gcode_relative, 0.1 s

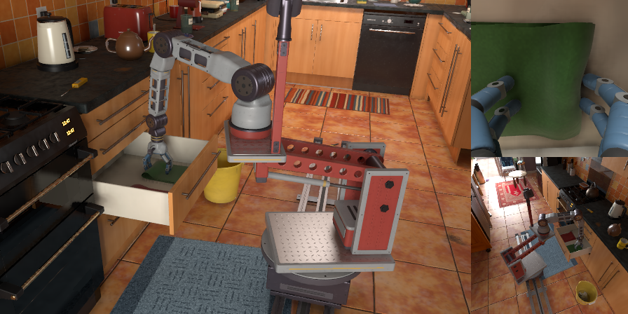R 718 -326 451, 2 0 -100, 95 -32 2, 88, tips 18 -53 146, 18 51 147, -18 49 147, -18 -49 146. Base. Camera 494 1619 1463, -7 -90 -44, -100 6 3

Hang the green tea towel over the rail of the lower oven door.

G91 G1 X0.0 Y0.0 Z0.0 A0.0 B0.0 C0.0 S80.2
M100 (thumb) 0.0 1.2 0.0
M100 (index) 0.0 -1.4 0.0
M100 (middle) 0.0 -1.4 0.0
M100 (ring) 0.0 1.6 0.0
